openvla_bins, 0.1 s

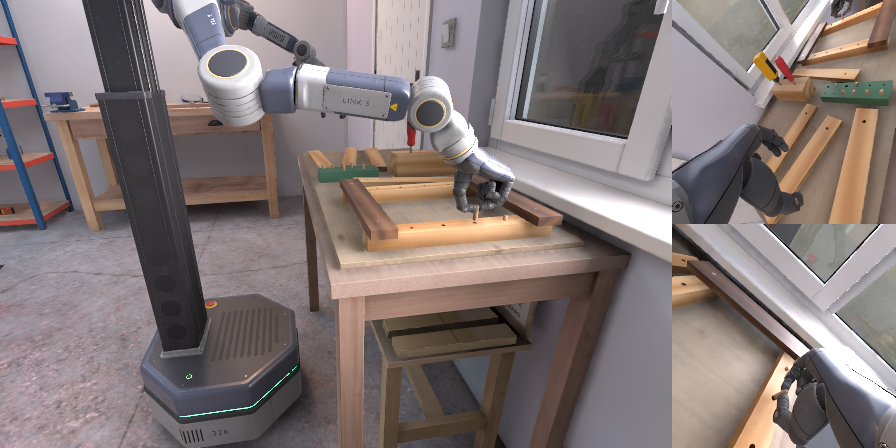R 265 -19 659, 8 91 40, 97 -17 19, 0, tips 18 35 106, 19 53 108, 7 45 63, -10 43 56, -22 42 51. L -11 -395 1276, 2 92 39, -90 -16 42, 60, tips 15 -9 125, 23 -84 126, 6 -84 125, -10 -40 66, -22 -39 59. Base. Camera 1065, -2 -92 -39

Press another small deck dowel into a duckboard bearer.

128 130 129 128 128 128 1 128 128 128 128 128 128 128 128 128 128 128 128 128 128 128 128 128 128 128 128 128 162 128 128 128 128 128 128 128 128 128 128 128 128 128 128 128 128 128 128
